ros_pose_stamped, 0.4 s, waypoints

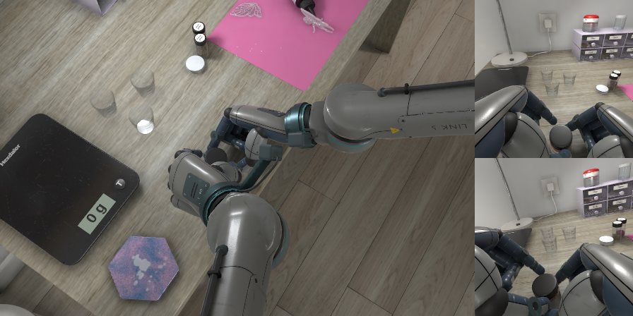R 675 130 19, -1 76 -65, 100 3 2, 11, tips 14 23 122, 15 64 122, 7 33 70, -8 29 64, -17 31 57. L 666 140 47, 30 -49 -82, -84 -54 1, 18, tips 14 -20 121, 16 -75 123, 7 -32 77, -8 -29 72, -17 -30 63. Camera 392 276 745, 34 -22 -92, -59 -81 -2
right_pose: {position: {x: 0.6747, y: 0.1300, z: 0.0190}, orientation: {x: -0.629, y: -0.656, z: -0.296, w: 0.293}}
right_gripper: {position: 0.0107}
right_thumb: {thumb_x: 0.0139, thumb_y: 0.0226, thumb_z: 0.1222}
right_index: {index_x: 0.0155, index_y: 0.0640, index_z: 0.1224}
right_middle: {middle_x: 0.0070, middle_y: 0.0325, middle_z: 0.0700}
right_ring: {ring_x: -0.0077, ring_y: 0.0287, ring_z: 0.0641}
right_little: {little_x: -0.0171, little_y: 0.0312, little_z: 0.0566}
left_pose: {position: {x: 0.6662, y: 0.1400, z: 0.0469}, orientation: {x: 0.837, y: -0.456, z: 0.264, w: 0.151}}
left_gripper: {position: 0.0184}
left_thumb: {thumb_x: 0.0143, thumb_y: -0.0200, thumb_z: 0.1214}
left_index: {index_x: 0.0156, index_y: -0.0750, index_z: 0.1230}
left_middle: {middle_x: 0.0070, middle_y: -0.0319, middle_z: 0.0773}
left_ring: {ring_x: -0.0084, ring_y: -0.0295, ring_z: 0.0718}
left_little: {little_x: -0.0174, little_y: -0.0300, little_z: 0.0627}

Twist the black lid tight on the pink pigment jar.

right_pose: {position: {x: 0.6747, y: 0.1305, z: 0.0187}, orientation: {x: -0.630, y: -0.656, z: -0.295, w: 0.293}}
right_gripper: {position: 0.0000}
right_thumb: {thumb_x: 0.0164, thumb_y: 0.0441, thumb_z: 0.1160}
right_index: {index_x: 0.0187, index_y: 0.0433, index_z: 0.1162}
right_middle: {middle_x: 0.0070, middle_y: 0.0325, middle_z: 0.0699}
right_ring: {ring_x: -0.0081, ring_y: 0.0291, ring_z: 0.0634}
right_little: {little_x: -0.0165, little_y: 0.0310, little_z: 0.0576}
left_pose: {position: {x: 0.6645, y: 0.1357, z: 0.0448}, orientation: {x: 0.912, y: -0.269, z: 0.295, w: 0.091}}
left_gripper: {position: 0.0138}
left_thumb: {thumb_x: 0.0154, thumb_y: -0.0233, thumb_z: 0.1223}
left_index: {index_x: 0.0149, index_y: -0.0682, index_z: 0.1230}
left_middle: {middle_x: 0.0060, middle_y: -0.0362, middle_z: 0.0870}
left_ring: {ring_x: -0.0083, ring_y: -0.0314, ring_z: 0.0782}
left_little: {little_x: -0.0175, little_y: -0.0322, little_z: 0.0713}
